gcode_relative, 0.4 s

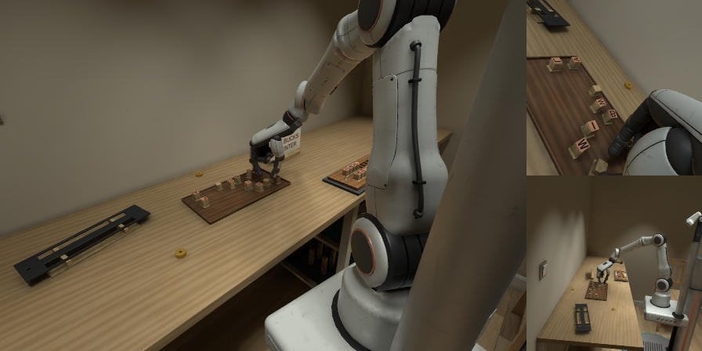R 586 -93 854, 0 0 -100, 81 59 0, 11, tips 21 44 177, 22 91 178, 9 62 105, -14 58 93, -31 56 85. Base. Camera -101 355 1264, 75 -48 -46, -54 -84 -2

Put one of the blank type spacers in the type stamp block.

G91 G1 X-1.0 Y1.1 Z-16.7 A0.0 B0.0 C0.0 S0.0
M100 (thumb) 0.7 4.2 -1.6
M100 (index) 2.0 -4.8 -1.6
M100 (middle) -0.8 0.1 -1.4
